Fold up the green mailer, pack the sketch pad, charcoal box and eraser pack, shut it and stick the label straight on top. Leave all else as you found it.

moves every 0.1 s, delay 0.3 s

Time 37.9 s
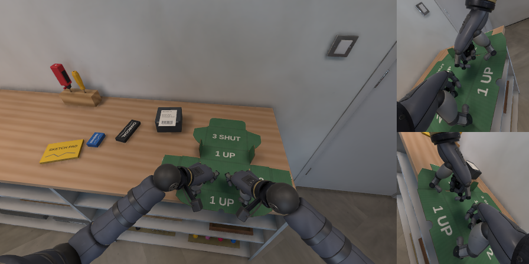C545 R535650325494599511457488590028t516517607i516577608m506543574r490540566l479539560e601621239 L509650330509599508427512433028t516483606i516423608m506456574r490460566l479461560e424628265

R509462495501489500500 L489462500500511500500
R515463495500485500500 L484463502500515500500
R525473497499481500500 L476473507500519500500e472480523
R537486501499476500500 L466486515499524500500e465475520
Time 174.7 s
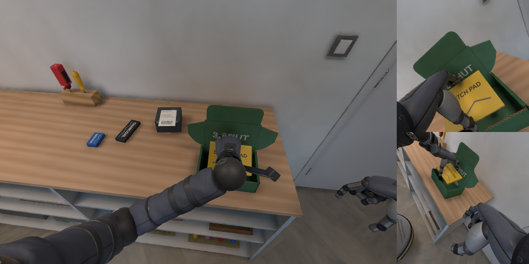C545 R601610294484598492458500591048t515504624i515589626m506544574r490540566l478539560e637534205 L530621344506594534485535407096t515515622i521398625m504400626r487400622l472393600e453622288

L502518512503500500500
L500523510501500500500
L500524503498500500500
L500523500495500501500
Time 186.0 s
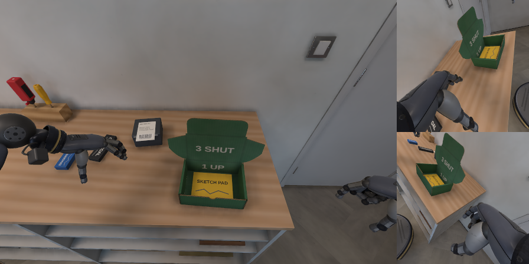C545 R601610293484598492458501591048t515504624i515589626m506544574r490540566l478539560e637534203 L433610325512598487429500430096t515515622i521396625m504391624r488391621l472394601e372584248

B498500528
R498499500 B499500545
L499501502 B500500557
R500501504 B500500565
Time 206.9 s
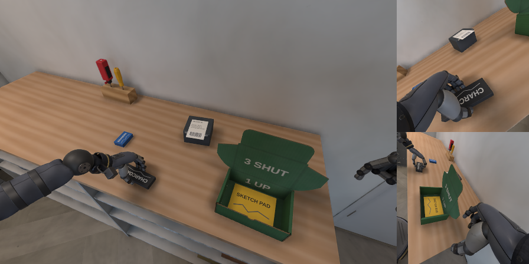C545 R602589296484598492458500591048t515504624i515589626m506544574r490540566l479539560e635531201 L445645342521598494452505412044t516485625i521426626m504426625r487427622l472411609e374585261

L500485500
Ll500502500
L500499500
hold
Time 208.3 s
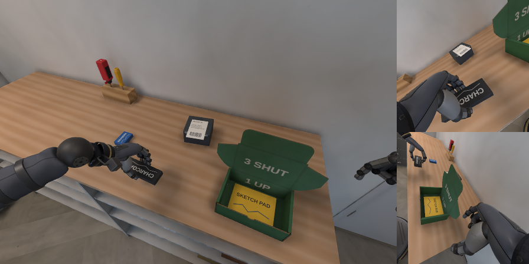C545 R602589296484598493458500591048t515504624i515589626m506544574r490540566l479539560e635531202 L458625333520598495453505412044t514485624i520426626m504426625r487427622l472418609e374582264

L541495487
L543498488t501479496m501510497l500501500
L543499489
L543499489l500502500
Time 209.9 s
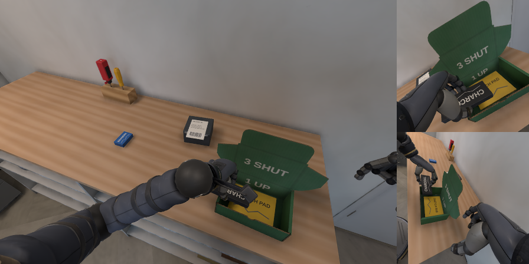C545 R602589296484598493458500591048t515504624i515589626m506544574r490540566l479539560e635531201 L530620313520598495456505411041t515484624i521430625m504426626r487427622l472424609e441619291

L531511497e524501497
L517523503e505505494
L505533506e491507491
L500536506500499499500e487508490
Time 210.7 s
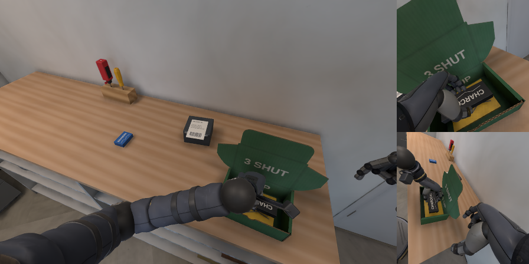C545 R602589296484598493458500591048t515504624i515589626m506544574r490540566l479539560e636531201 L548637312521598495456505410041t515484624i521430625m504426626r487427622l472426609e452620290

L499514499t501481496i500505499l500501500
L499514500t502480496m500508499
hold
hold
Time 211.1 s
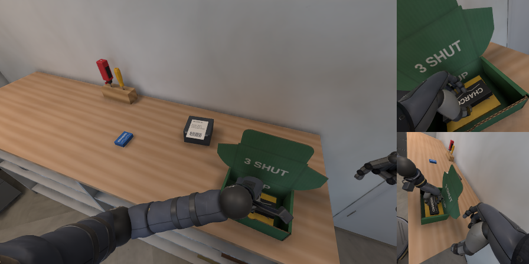C545 R602589296484598493458500591048t515504624i515589626m506544574r490540566l479539560e636531202 L549641314522597497456507410034t515481624i521438623m504426624r487428621l472427609e451622289

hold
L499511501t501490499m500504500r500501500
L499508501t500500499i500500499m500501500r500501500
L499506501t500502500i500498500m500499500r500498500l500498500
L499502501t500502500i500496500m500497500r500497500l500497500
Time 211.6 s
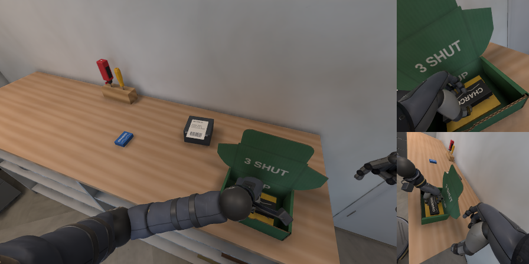C545 R602589296484598493458500591048t515504624i515589626m506544574r490540566l479539560e636531202 L549641313522597498456508411034t515482624i521439623m504426624r487428621l472427609e450622289

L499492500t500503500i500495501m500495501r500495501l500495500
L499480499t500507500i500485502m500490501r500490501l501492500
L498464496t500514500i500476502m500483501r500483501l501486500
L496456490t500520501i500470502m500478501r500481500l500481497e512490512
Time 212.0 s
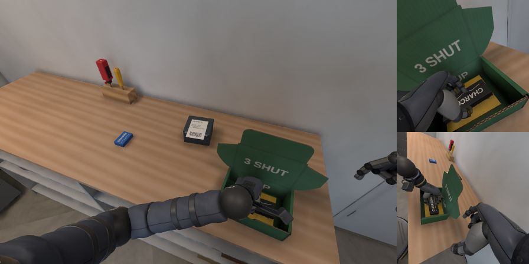C545 R602589296484598493458500591048t515504624i515589626m506544574r490540566l479539560e635531202 L548641313521598496456506410039t515485624i521437623m504424624r488427620l472425609e450621289

L490462477500500501500t500515500m500485500r500485500e510493507
L483474466500500502500i500489500m500494500r500490500l500491496e505500499
L475486471500499502500l500496498e494504495
L468494484500499502500e483503497
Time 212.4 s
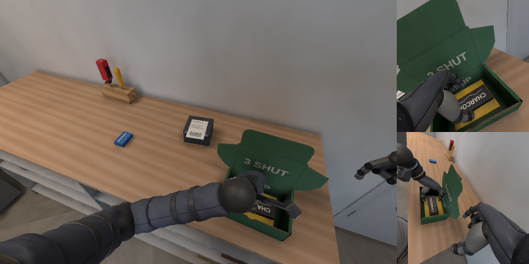C545 R602589296484598493458500591048t515504624i515589626m506544574r490540566l479539560e635531201 L547626310521598496456505410082t515503625i521407626m504403626r487407622l472407608e455619292

L462501504500499503500e469501500
L458503522500499503500e458497503
L457504532e452492504
L457504533500500502500
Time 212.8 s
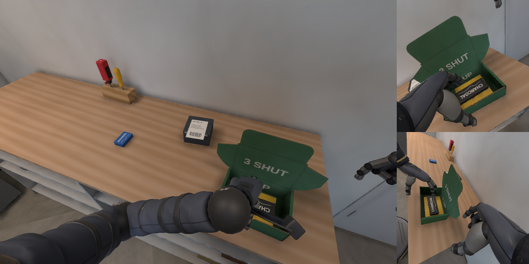C545 R602589296484598493458500591048t515504624i515589626m506544574r490540566l479539560e635531202 L535621300518598496457505410090t515506624i521401626m504401626r487400622l473403606e447620291

L457504533500499502500
L457504533501499502500
L457505533501499502500
L457504533500499502500
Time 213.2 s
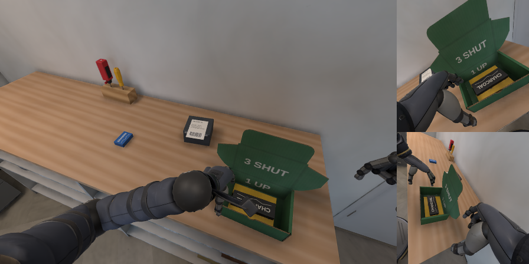C545 R602589296484598493458500591048t515504624i515589626m506544574r490540566l479539560e635531201 L517622313515599496458503409090t515506624i521401626m504401626r487400622l473403606e427616292

L457504533500499502500
L457504533501499502500e461477493
L457504533501499502500
L457504533501499502500
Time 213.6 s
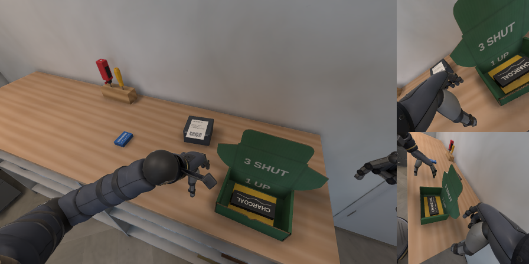C545 R602589296484598493458500591048t515504624i515589626m506544574r490540566l479539560e635531201 L499624327513599497459503409090t515506624i521401626m504401626r487400622l473403606e408609289

L458504533501499502500
L458504533501499502500
L457504533500499502500
L457504533500499502500
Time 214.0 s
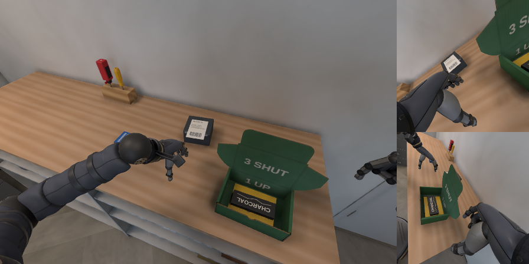C545 R602589296484598493458500591048t515504624i515589626m506544574r490540566l479539560e635531201 L480626342510600498460502408090t515506624i521401626m504401626r487400622l473403606e394599285

L457504533501499502500
L457504533501499502500
L457504533501499502500
L457504533501499502500
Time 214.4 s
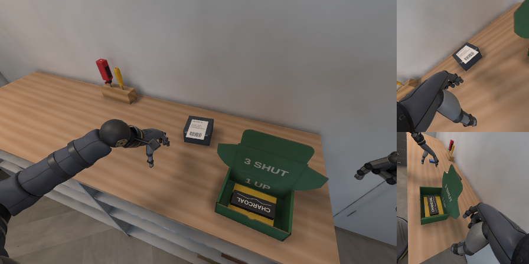C545 R602589296484598493458500591048t515504624i515589626m506544574r490540566l479539560e635531201 L462627356507600498461501408090t515506624i521401626m504401626r487400622l473403606e387592283

L458504533501499502500
L458504533501499502500
L458504533501499502500
L457504532500499502500
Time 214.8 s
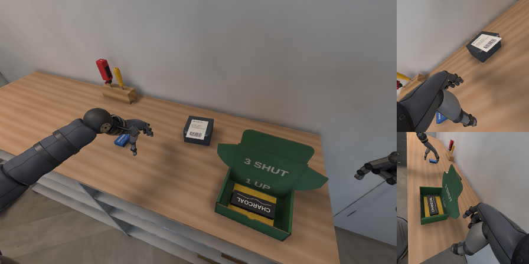C545 R602589296484598493458500591048t515504624i515589626m506544574r490540566l479539560e635531201 L444629370504600499462501407090t515506624i521401626m504401626r487400622l473403606e385588284

L457504532501499502500
L461504531501499502500
L475502519
hold
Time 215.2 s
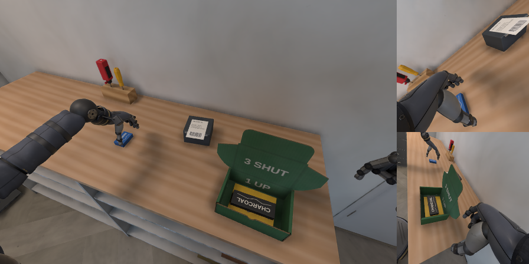C545 R602589296484598493458500591048t515504624i515589626m506544574r490540566l479539560e635531201 L425631384502600500463500407090t515506624i521401626m504401626r487400622l473403606e388587288

L499500500
hold
hold
L501515499
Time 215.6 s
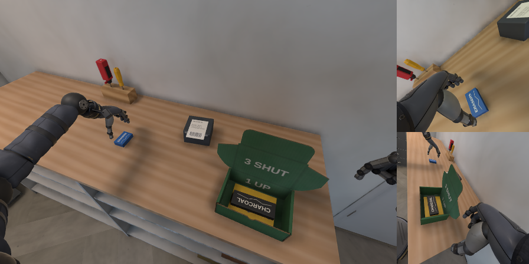C545 R602589296484598493458500591048t515504624i515589626m506544574r490540566l479539560e635531201 L417632391501600500464501407090t515506624i521401626m504401626r487400622l473403606e390587291

L501530499
L501533499
L501527499
L501521499
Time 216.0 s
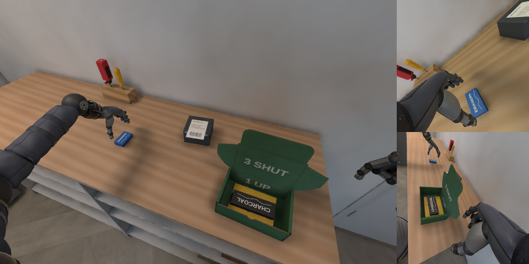C545 R602589296484598493458500591048t515504624i515589626m506544574r490540566l479539560e635531201 L417636391500600500464501407090t515506624i521401626m504401626r487400622l473403606e391589291

L500517499
L499510500
L500503500
Lm500499500
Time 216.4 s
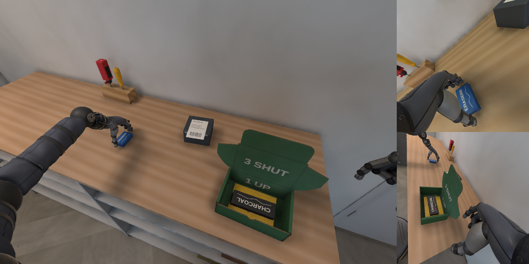C545 R602589296484598493458500591048t515504624i515589626m506544574r490540566l479539560e635531201 L417647390501600501464501407090t515506624i521401626m504401626r487400622l473403606e393593290

hold
Lt500495501i500503500m500504500r500504500l500504502
Lt500494501r500505500l500505502
Lt500495500i500503500m500505500l500505502
Lt500497500i500503500m500505500r500505500l500504501
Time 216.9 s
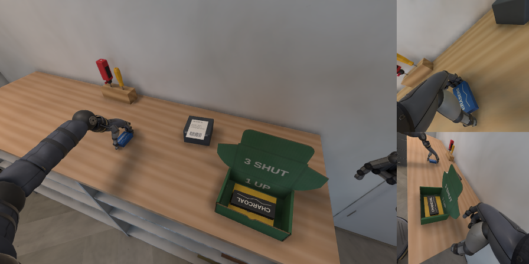C545 R602589296484598493458500591048t515504624i515589626m506544574r490540566l479539560e635531201 L417649390500600501464501407090t515506624i521401626m504401625r487400622l473403606e393593290

Lt500498500m500505500r500505500l500508501
Lt500496500i500503500m500505500r500505500
Lm500505500r500505500l500506500
Li500503500m500505500r500505500l499505500
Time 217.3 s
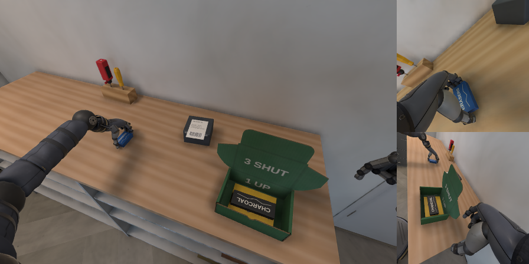C545 R602589296484598493458500591048t515504624i515589626m506544574r490540566l479539560e635531201 L417649390500600501464501407078t515500625i521406626m504407625r487407622l473410609e393593290

Lt500502500m500499500r500500499l499506500
Li500503500m500499500r500499500l500506500
Ll500506500
Lt500501500i500502500l500506500
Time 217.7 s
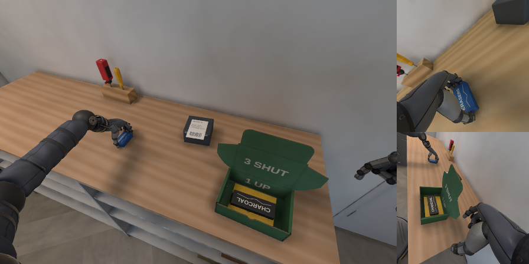C545 R602589296484598493458500591048t515504624i515589626m506544574r490540566l479539560e635531201 L417649390500600501464501407073t516499625i521409626m504411626r487412622l472419609e393593290

Li500503500l500506500
Ll500506500
Li500498500l500505500
Lt500494501i500501500m500502500r500501500l500484500
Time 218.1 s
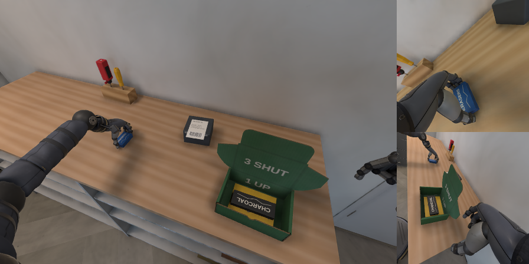C545 R602589296484598493458500591048t515504624i515589626m506544574r490540566l479539560e635531201 L417649390500600501464501407075t515500625i521411626m504410625r487410622l472427609e393593290

Lt500487501i500504500m500504500r500502500
Lt500482501i500508500m500505500
Li500508500r500502500
Lt501485500i500509500m500505499r500503500
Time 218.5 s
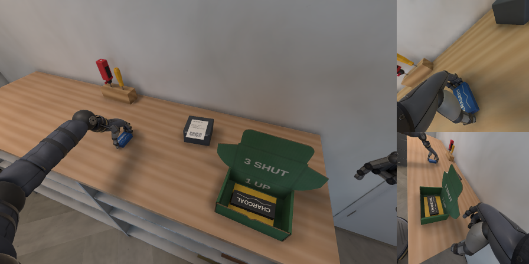C545 R602589296484598493458500591048t515504624i515589626m506544574r490540566l479539560e635531201 L417648390500600501464501407073t515499625i521411626m504411625r487411622l472422610e393593290

hold
hold
Lt500485500
hold
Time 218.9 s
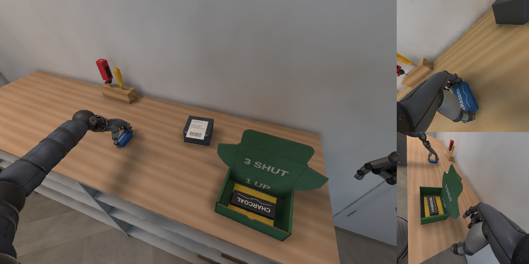C545 R602589296484598493458500591048t515504624i515589626m506544574r490540566l479539560e635531201 L417649390500600501464501407069t516497625i521412626m504412625r487412622l472414609e393593290

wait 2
L500499500
L500495500
L500490500
L500484500
L499479500500499500500
L499476500
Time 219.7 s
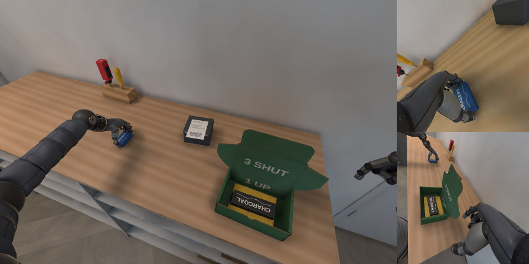C545 R602589296484598492458500591048t515504624i515589626m506544574r490540566l479539560e635531201 L417647390500600501464501407069t516497625i521412626m504412625r487412622l472414609e393592290

L500476500e494489501
L501485500e495491501
L500494500e498496501
hold
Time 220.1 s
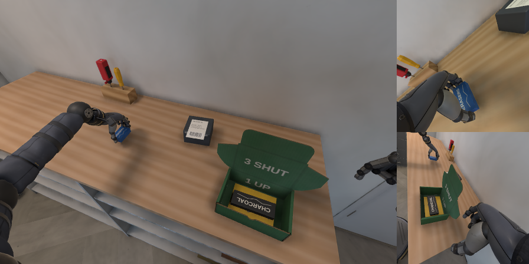C545 R602589296484598493458500591048t515504624i515589626m506544574r490540566l479539560e635531201 L417637390500600501465501406069t516497625i521412626m504412625r487412622l472414609e390589290

hold
L517497485500501500500
L535494470
L542493463t499485500
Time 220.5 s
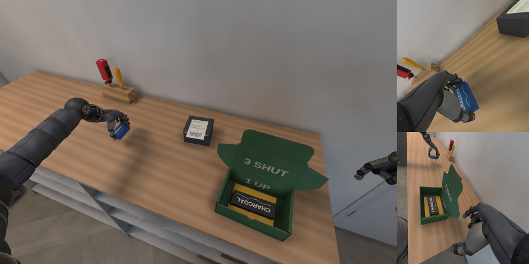C545 R602589296484598492458500591048t515504624i515589626m506544574r490540566l479539560e635531201 L417636390500600501465501406069t516497625i521412626m504412625r487412622l472414609e390588291

L542492463500501500500
L542493464
L542493464
L542493464499501500500
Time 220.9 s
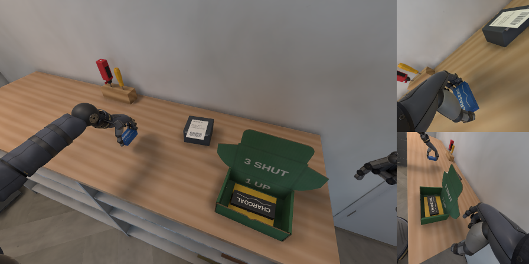C545 R602589296484598493458500591048t515504624i515589626m506544574r490540566l479539560e635531202 L433633377500600501463501407069t515497625i521412626m504412625r487412622l472414609e385588284

L541493464
L542493464500502499500
L542493464
L542493464
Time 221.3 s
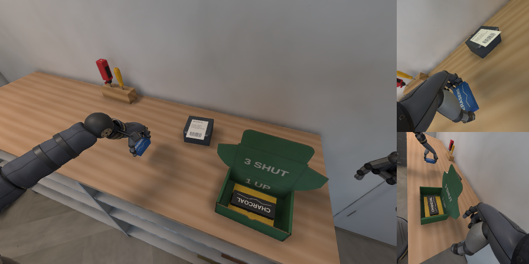C545 R602589296484598492458500591048t515504624i515589626m506544574r490540566l479539560e635531201 L451630361500600501463501407069t515497625i521412626m504412625r487412622l472414609e385589281

L541493465499501500500
L542493465
L542492464500501500500
L542493464500501500500
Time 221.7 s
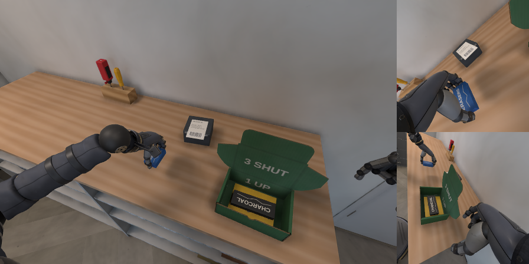C545 R602589296484598492458500591048t515504624i515589626m506544574r490540566l479539560e635531201 L469627346501600501461501408069t515497625i521412626m504412625r487412622l472414609e390596283

L541493464
L541493464499501500500
L542493464499502500500
L542493465e548516515
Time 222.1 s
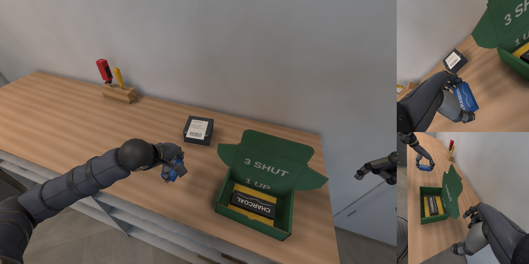C545 R602589296484598493458500591048t515504624i515589626m506544574r490540566l479539560e635531201 L486624330501600501460501408069t515497625i521412626m504412625r487412622l472414609e403605288

L543493466500501500500e551514514
L545494472500501500500
L547496479
L550497488500501500500e556502511
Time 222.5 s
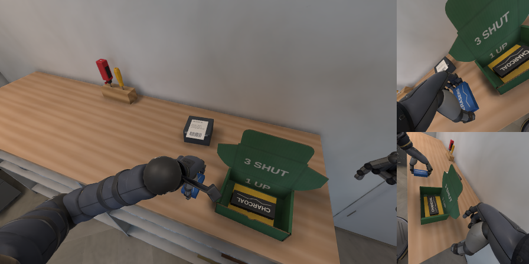C545 R602589296484598493458500591048t515504624i515589626m506544574r490540566l479539560e635531201 L504621315501600501459501409069t515497625i521412626m504412625r487412622l472414609e423613294

L553499495e551490517
L555500499499501500500e549487516
L554501501e547490507
L548506504500501500500e539494500
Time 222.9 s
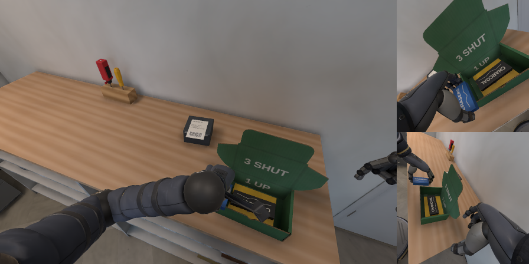C545 R602589296484598493458500591048t515504624i515589626m506544574r490540566l479539560e635531202 L526620309500600501458501409069t515497625i521412626m504412625r487412622l472414609e446613299

L540513507e527497497
L523524508e509503495
L508532507e494508493
L500533505e488510493
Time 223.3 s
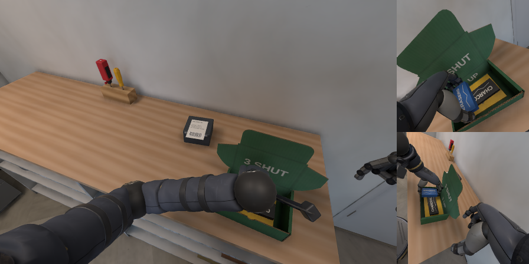C545 R602589296484598493458500591048t515504624i515589626m506544574r490540566l479539560e635531202 L546623311499600500457500410069t515497625i521412626m504412625r487412622l472414609e463610301

L499528503
L500521501
L500515500
L499509500
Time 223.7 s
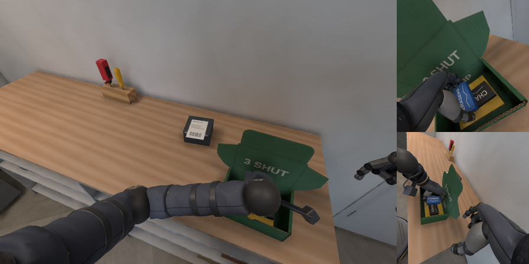C545 R602589296484598492458500591048t515504624i515589626m506544574r490540566l479539560e636531201 L549636313500600500456500410069t515497625i521412626m504412625r487412622l472414609e462613298

L499503500
hold
L500499500
hold
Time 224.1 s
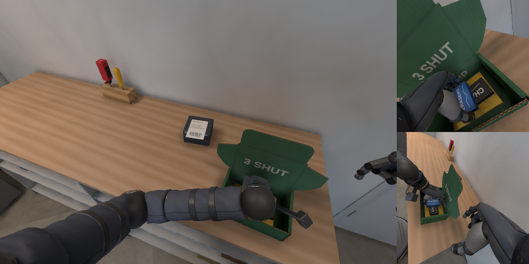C545 R602589296484598493458500591048t515504624i515589626m506544574r490540566l479539560e635531201 L549640313500600501457500410069t515497625i521412626m504412625r487412622l472414609e460615297

hold
Lt500493500i500504500m500502500r500501500
Lt499500500i500501500m500501500r500501500
Lt500501500i500498500m500498500r500498500l500498500
Lt500502500i500497500m500497500r500497500l500497500
Lt500503500i500496500m500496500r500495500
Lt500505500i500493500m500492500r500491500l501496499
Ll500491497
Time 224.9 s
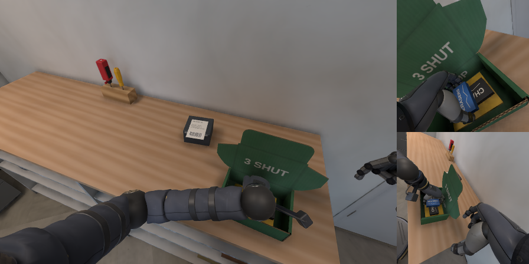C545 R602589296484598493458500591048t515504624i515589626m506544574r490540566l479539560e635531201 L549640313500600501456500410073t515499625i521411626m504411625r487411622l472412609e460614297

Lt500501500i500496500
hold
Lt500500499i500499500m500498500
L500494500
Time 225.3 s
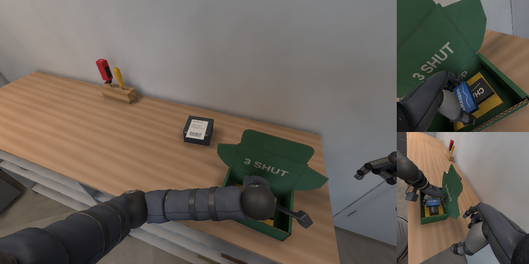C545 R602589296484598493458500591048t515504624i515589626m506544574r490540566l479539560e635531201 L549640313500600501456500410085t515504625i521404626m504404625r487402622l473405607e460614297

L500484500t500501500
L498472499
L494461497
L483462498500501499500e495490512
